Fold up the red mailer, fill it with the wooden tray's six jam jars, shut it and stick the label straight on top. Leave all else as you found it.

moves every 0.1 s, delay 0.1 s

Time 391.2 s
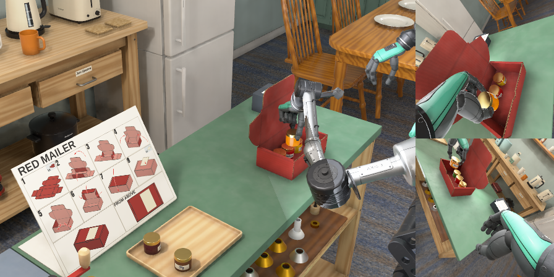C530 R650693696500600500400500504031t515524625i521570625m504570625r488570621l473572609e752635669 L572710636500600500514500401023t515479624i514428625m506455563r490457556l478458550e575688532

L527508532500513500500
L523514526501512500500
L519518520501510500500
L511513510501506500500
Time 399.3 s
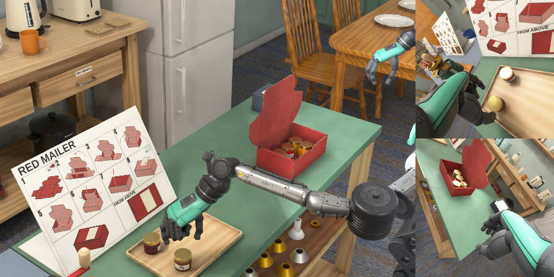C530 R650693696500600500400500504031t515524625i521570625m504570625r488570621l473572609e752635669 L486718512500600500596500528040t515491624i515416625m506456574r490459566l479461560e587673482

L500517500t500495500i500505500r500500499l500500499
L500522500t500498500i500502500
L500521500
L500519499t500501500l501500500
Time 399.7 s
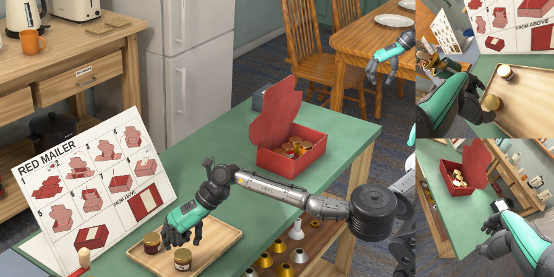C530 R650694696500600500400500504031t515524625i521570625m504570625r488570621l473572609e752635669 L486726512500600500596500528035t515488624i515419625m506456574r490459566l478461559e588675483

L501516499i500499500r500500501
L500510500
hold
hold
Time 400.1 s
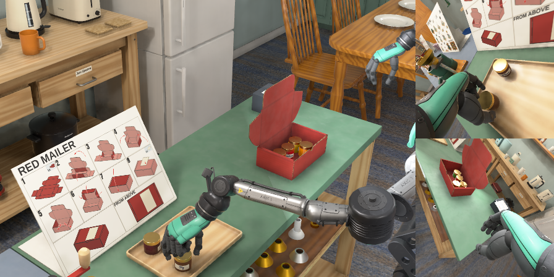C530 R650693696500600500400500504031t515524625i521570625m504570625r488570621l473572609e752635669 L486731512500600500596500528036t515488625i515418625m506456574r490460566l479461559e588676483

hold
Lt500495500i500506500
Lt500489500i500511500
Lt500488500i500512500
Lt500498500i500502500
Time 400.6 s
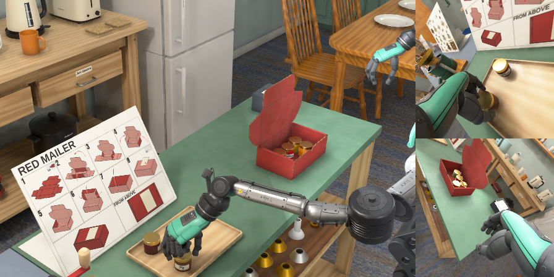C530 R650693696500600500400500504031t515524625i521570625m504570625r488570621l473572609e752635669 L486731512500600500596500528026t515482625i515425625m506456574r490460566l479461559e588676483

Lt500495499i501506499m500500498r500500498l500499499
Lt501488497i502513497m500500497r500500497l500500497
Lt501484496i502516496m500500497
Lt501485497m500500497r500500497l501500497
Lt501483497i502517497m500500497r500500497
Lm500500497r500500497l501499498
Lm500500497r500500497l500500498
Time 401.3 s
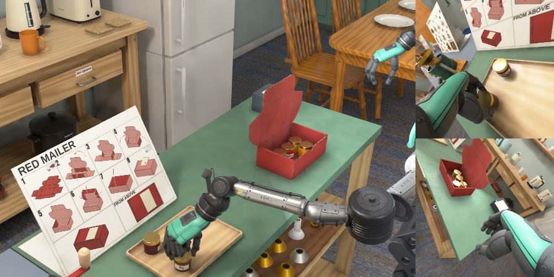C530 R650693696500600500400500504031t515524625i521570625m504570625r488570621l473572609e752635669 L486731512500600500596500528023t515480624i516428625m506456569r490460561l479461555e588676483

hold
Li501517496m500500497r500499497l500500498
hold
L501493500m500500497
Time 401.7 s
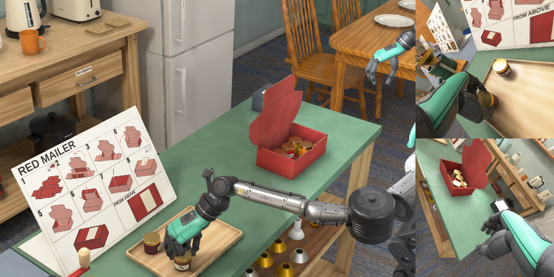C530 R650693696500600500400500504031t515524625i521570625m504570625r488570621l473572609e752635669 L486731512500600500596500528023t515480624i515428625m506456566r491459558l479460553e588676483

L501481501m500499498r499499498l500499499
L502470502
L503467504
L505468508r500499499l500499499
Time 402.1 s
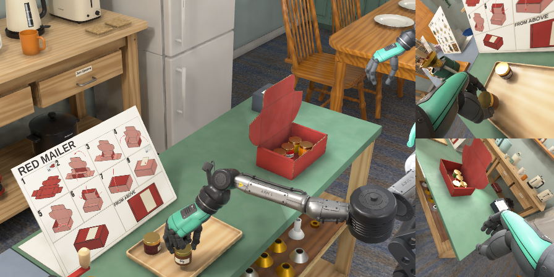C530 R650693696500600500400500504031t515524625i521570625m504570625r488570621l473572609e752635669 L486722513500600500596501528023t515480624i514428625m506455563r490458556l479459551e588673482

L508471512500502500500
L513477518500506500500
L519484526500510499500
L524491533500514499500
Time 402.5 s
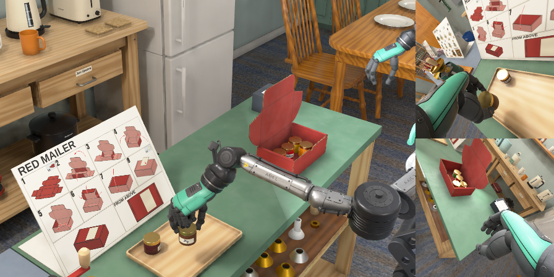C530 R650694696500600500400500504031t515524625i521570625m504570625r488570621l473572609e752635669 L491711519499600500598501522023t515480624i514428625m506455563r490457556l478459551e589671480

L526496537501517500500
L528498540501518500500
L529498541500518499500e502495497
L529499541500518499500
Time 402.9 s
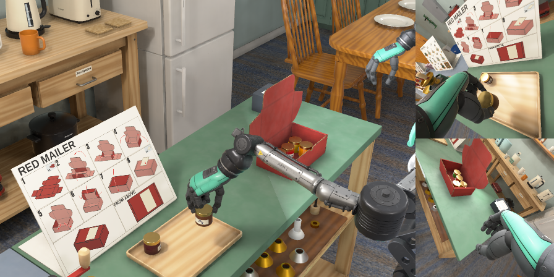C530 R650693696500600500400500504031t515524625i521570625m504570625r488570621l473572609e752635669 L502710535499600500600501498023t515480624i514428625m506455563r490457556l478459551e591669478

L529499540501518499500
L529499540501518499500
L529498540500518500500
L529498541500518500500
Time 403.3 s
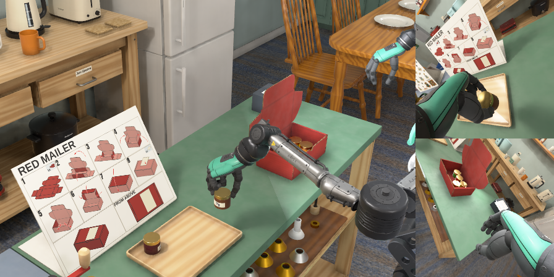C530 R650693696500600500400500504031t515524625i521570625m504570625r488570621l473572609e752635669 L513709553500600500596500472023t515480624i514428625m506455563r490457556l478459551e590670479

L529498541501518500500
L528498541501518499500
L528498540500518499500
L528498540500518500500
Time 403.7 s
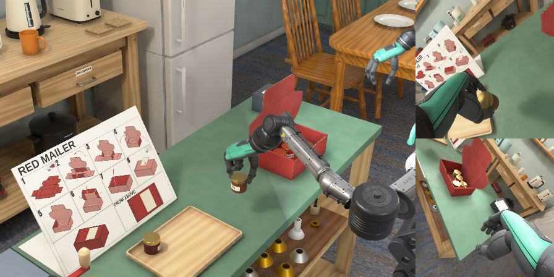C530 R650693696500600500400500504031t515524625i521570625m504570625r488570621l473572609e752635669 L525709571500600500585500447023t515480624i514428625m506455563r490457556l478459551e586674485

L529499540500518500500
L529498540500518500500e489509521
L529498540501517499500
L529498540501517499500
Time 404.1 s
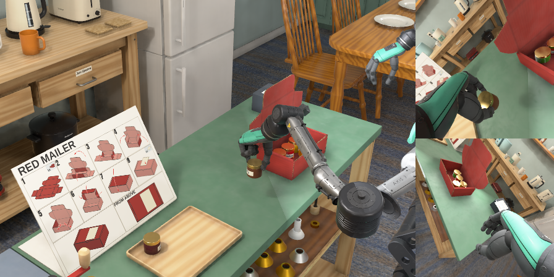C530 R650694696500600500400500504031t515524625i521570625m504570625r488570621l473572609e752635669 L537708588499600499568500427023t515480624i514428625m506455563r490457556l478459551e581679494

L529499540500518500500
L529500539500518500500
L529502537501517500500
L529502536501517500500t500483496i503517496
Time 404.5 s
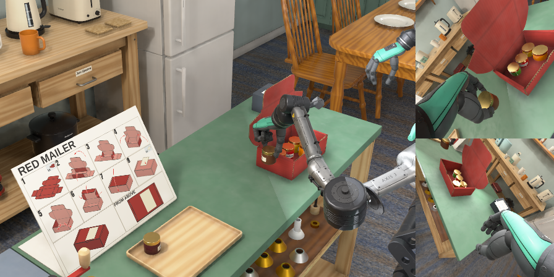C530 R650694696500600500400500504031t515524625i521570625m504570625r488570621l473572609e752635669 L549708606500600499547499412023t515480624i514428625m506455563r490457556l478459551e577684506

L530502536500517500500
L530503536500517500500
L529503536501517500500
L528504534501516500500e498503530
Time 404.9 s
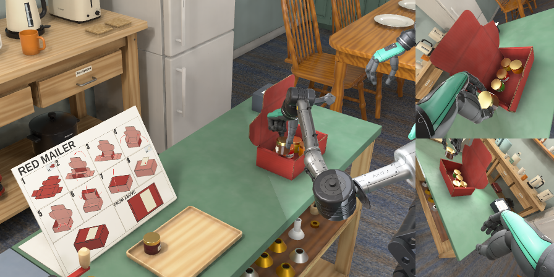C530 R650694696500600500400500504031t515524625i521570625m504570625r488570621l473572609e752635669 L563710624499600500520500402023t514479624i516428626m506455563r490457556l478459551e575688520

L527507532500515500500
L524512527500514500500
L521518522501513499500
L514516514501509499500
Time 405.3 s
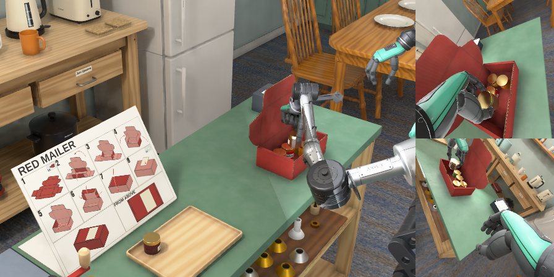C530 R650694696500600500400500504031t515524625i521570625m504570625r488570621l473572609e752635669 L572714635499600499501499400023t514479624i516428626m506455563r490457556l478459551e576690531

L506508506501504500500
hold
L500499499
Lt502484497
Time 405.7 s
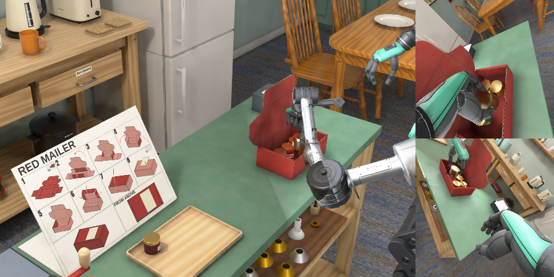C530 R650694696500600500400500504031t515524625i521570625m504570625r488570621l473572609e752635669 L575718638500600500495500400023t514479624i516428626m506455563r490457556l478459551e576691532

hold
L500501500
L501510500
L501521499
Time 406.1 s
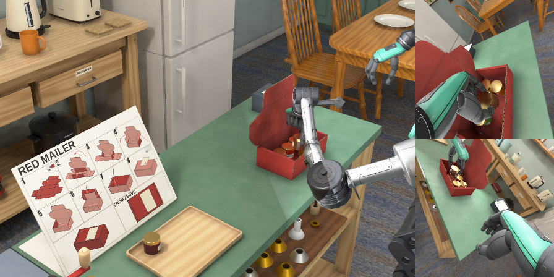C530 R650694696500600500400500504031t515524625i521570625m504570625r488570621l473572609e752635669 L575718638500600500495500400023t515480624i516428625m506455563r490457556l478459551e577692532

L501524499
L501522499
L501517500
L501513500t502483497
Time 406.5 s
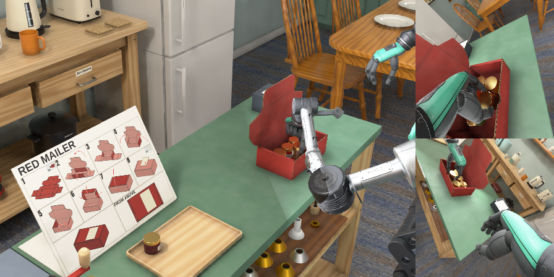C530 R650694696500600500400500504031t515524625i521570625m504570625r488570621l473572609e752635669 L575728637500600500495500400023t515480624i516428625m506455563r490457556l478459551e578695531

L501509500
L501507499
L500503500
L500501500
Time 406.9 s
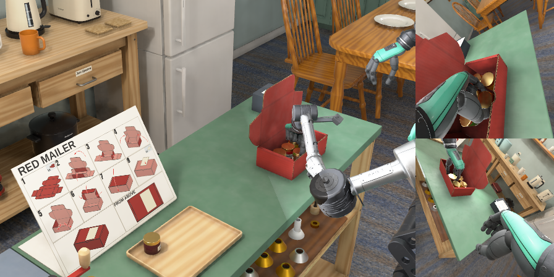C530 R650693696500600500400500504031t515524625i521570625m504570625r488570621l473572609e752635669 L575732637500600500495500400023t515480625i516428625m506455563r490457556l478459551e579696530

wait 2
Lt501491498i500508498
Lt500499500i500500501
Lt500501500i500499500
Lt500502500i501499500
Lt500502500i500498500
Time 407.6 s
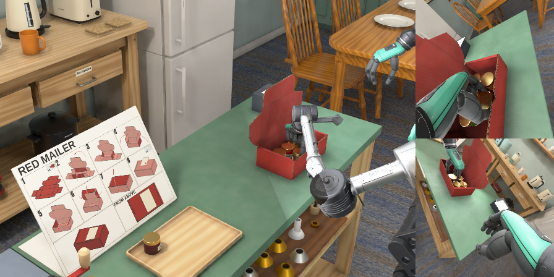C530 R651694696500600500400500504031t515524625i521570625m504570625r488570621l473572609e752635669 L575732637500600500495500400026t515482625i515426626m506455563r490457556l478459551e579696530

Lt500502500i500497500
Lt500504500i500495500m500501504r500500503l500500502
Lt500503500i500495500m500501507r500501504l500501503
Li500495500m500502507r500502507l501502506
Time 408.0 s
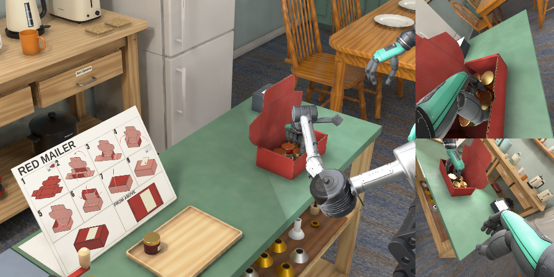C530 R650694696500600500400500504031t515524625i521570625m504570625r488570621l473572609e752635669 L575732637500600500495500400031t515485625i515422626m506456565r490458557l478459552e579696530

Lm500500506l500501503
Li500498499m500500504r500500504
Lt500499500m500499503r500500502l500500502
L500493500i500501500r500500502
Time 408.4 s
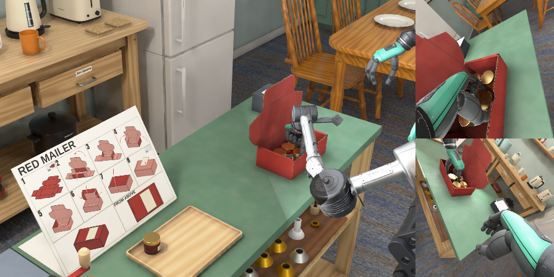C530 R650694696500600500400500504031t515524625i521570625m504570625r488570621l473572609e752635669 L575732637500600500495500400033t515486625i515419625m506457573r490459564l478460556e579696530

L500482500
L499468498i500502501r500500502l500500502
L496456495i500502500
L496460495l501500501
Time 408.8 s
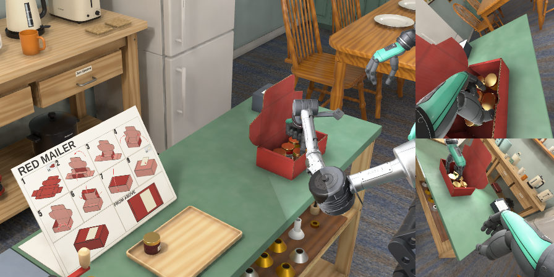C530 R650694696500600500400500504031t515524625i521570625m504570625r488570621l473572609e752635669 L575719636500600500495500400031t515485625i515421626m506456574r490459566l478460559e577692531

L498479497
hold
L500500500
hold
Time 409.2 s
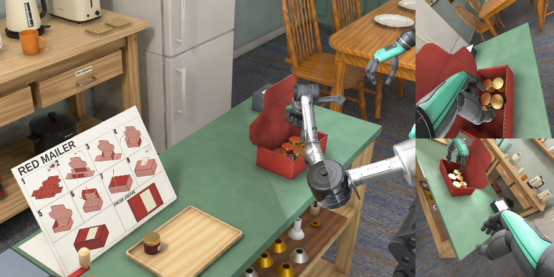C530 R650694696500600500400500504031t515524625i521570625m504570625r488570621l473572609e752635669 L574714636500600500495500400031t515485625i515422625m506456574r490459566l479460559e576690531

L493498492500495500500t500506500i500494500e498495491
L480495477500488500500
L471493466500483500500
L468493462500481500500
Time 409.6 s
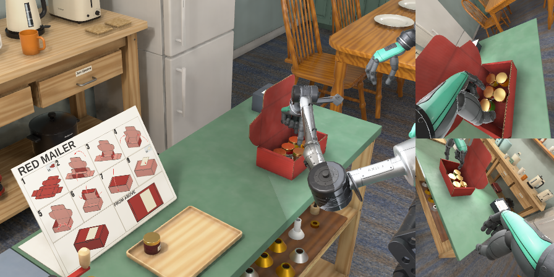C530 R650694696500600500400500504031t515524625i521570625m504570625r488570621l473572609e752635669 L567713627500600500510500401039t515490625i515416625m506456574r490459566l479460559e575688522

L468492462499480500500
L468493463499480500500
L468493464500481500500
L467494463500482500500
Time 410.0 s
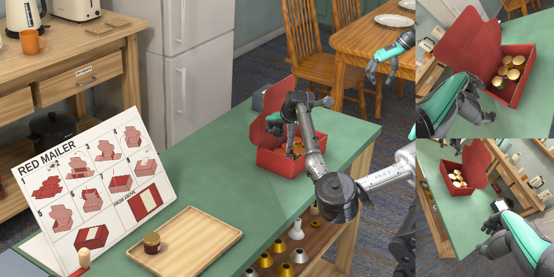C530 R650694696500600500400500504031t515524625i521570625m504570625r488570621l473572609e752635669 L554709611500600501538501408040t515491625i515416625m506456574r490459566l479460559e577685508

L465496463499482500500
L463497464499483500500
L462499465499483500500
L461501465500484500500e506489480
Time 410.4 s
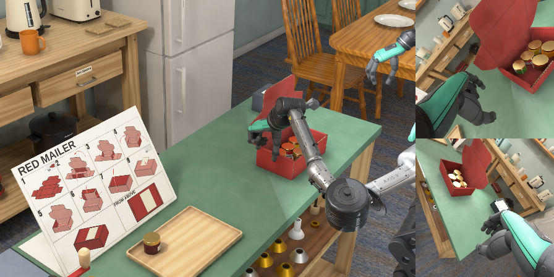C530 R650693696500600500400500504031t515524625i521570625m504570625r488570621l473572609e752635669 L539708595500600500561500421040t515491625i515416625m506456574r490459566l479460559e580681498

L460501465500484500500e505489483
L460501464499484500500
L460501465499484501500
L460501465500484501500
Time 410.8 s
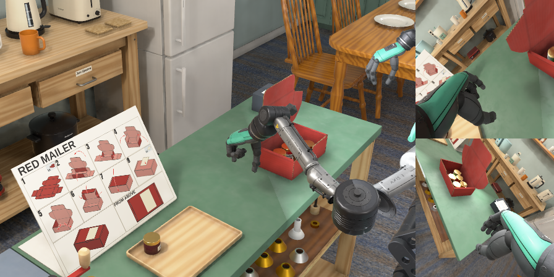C530 R650693696500600500400500504031t515524625i521570625m504570625r488570621l473572609e752635669 L522709580500600500578500437040t515491625i515416625m506456574r490459566l479460559e582678492

L460501465500485501500
L460501465500485500500
L461502465500484500500
L461502465499484501500
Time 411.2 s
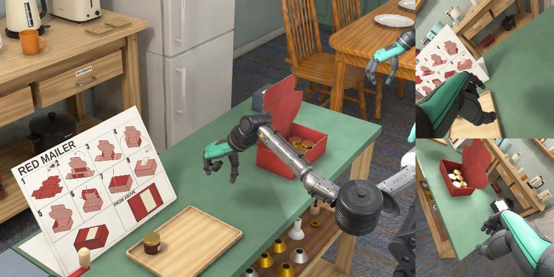C530 R650693696500600500400500504031t515524625i521570625m504570625r488570621l473572609e752635669 L505709564501600501590500456040t515491625i515416625m506456574r490459566l479460559e583677491

L460501465499484501500
L460500465500484501500
L460500465500484501500e493497511
L460501465499484501500e491496515
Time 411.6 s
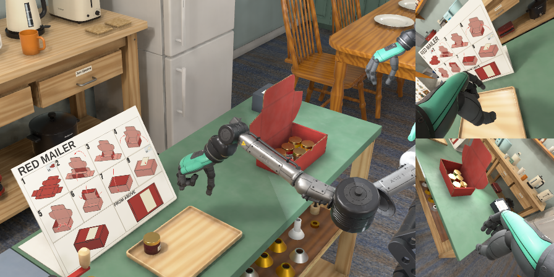C530 R650693696500600500400500504031t515524625i521570625m504570625r488570621l473572609e752635669 L488710548500600500598500479040t515491625i515416625m506456574r490459566l479460559e580677494

L461501467499485501500
L463504469500487501500
L467506472500490501500
L472509476499493501500
